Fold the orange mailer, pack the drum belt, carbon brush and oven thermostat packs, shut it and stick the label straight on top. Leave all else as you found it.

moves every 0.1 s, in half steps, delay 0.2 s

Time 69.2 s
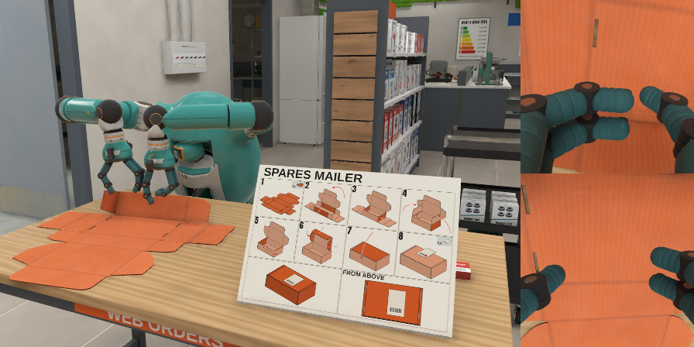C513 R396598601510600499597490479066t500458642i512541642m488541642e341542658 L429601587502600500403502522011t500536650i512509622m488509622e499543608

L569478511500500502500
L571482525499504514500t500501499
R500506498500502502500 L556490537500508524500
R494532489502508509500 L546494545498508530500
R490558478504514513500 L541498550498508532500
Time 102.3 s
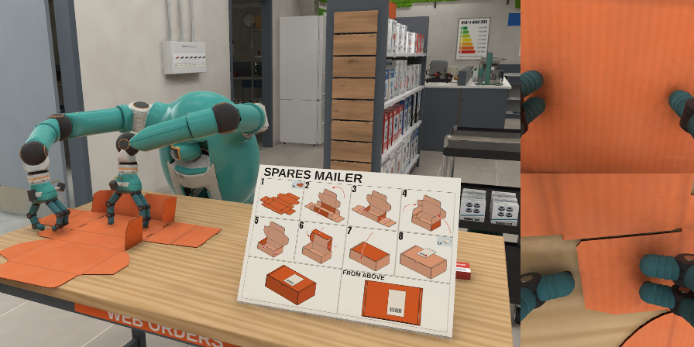C513 R341627593512599494591487461046t500468629i512530630m488531630e325559669 L399622596496598483408503538100t500559645i512442646m488441646e473545607

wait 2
R503506494 Lm500512503
R514506490500500498500
R521506488
R514506488t500501501
R505506493 Lt500501500
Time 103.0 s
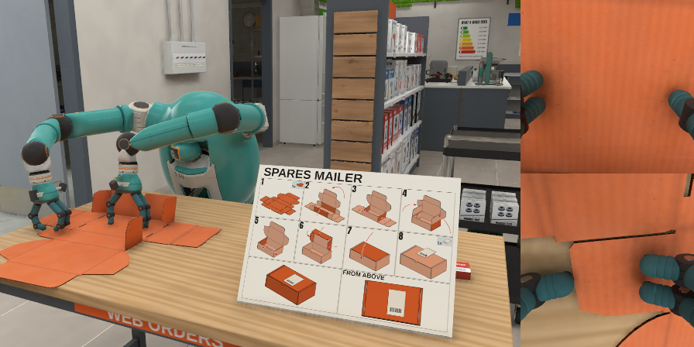C513 R343627592512599494591487461047t500467629i512530630m488531630e325559668 L399622596496598483408503538100t500559645i512442646m488441646e474545607

Lm500513503
Rt500504500
R505508493t500505500 Lt500501501
hold
Rt500506500 Lm500514503
R505506493
R505502493t500506500
R508498491t500506499
R508492491t500507499 Lm500515503
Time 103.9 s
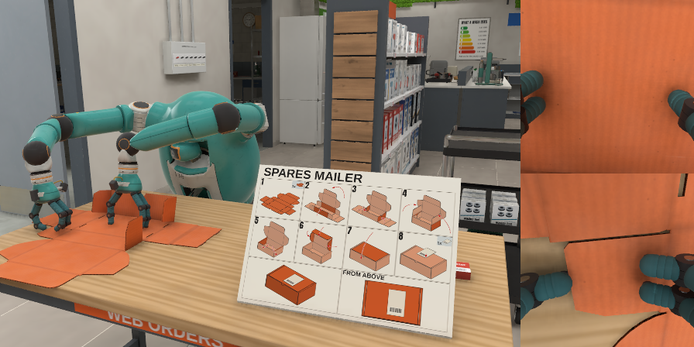C513 R343626592511599495591488461048t500466630i512530630m488531630e326559668 L399622596495598483408502538100t500559646i512442646m488441646e474545607

R508486491
R510480492t500508498
R512474490
R514470488 Lm500516503
R518468489 Lt500501500
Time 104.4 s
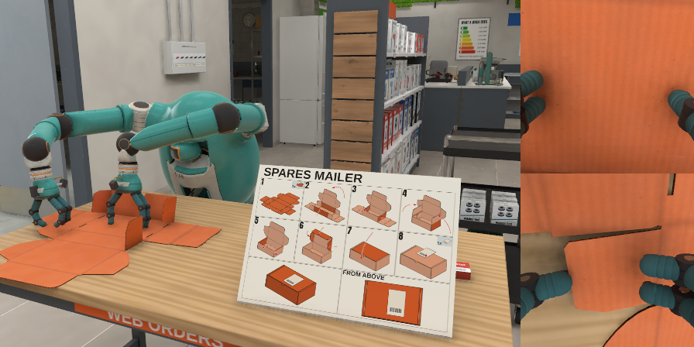C513 R344623592511599495591487461048t500466631i512530630m488531630e326558668 L399622596496598483408502538100t500559646i512442646m488441646e474545607

R523466488t500509497
R525468486t500508498 Lm500516503
R525472486
R523480488
R512492490 Lm500516503
